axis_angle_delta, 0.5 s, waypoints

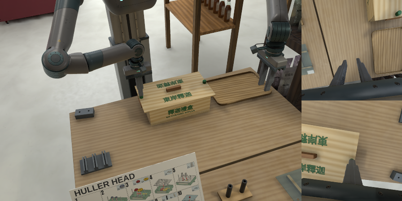R 364 -91 863, 0 0 -100, -9 -100 0, 0. L 665 401 950, 0 0 -100, -99 11 0, 35. Base. Camera 1349 -341 1692, -72 22 -66, 35 93 -8

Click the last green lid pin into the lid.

right position: 0.0 0.0 -2.1
left position: -0.1 0.0 0.0
base: 0.0 0.0 0.0
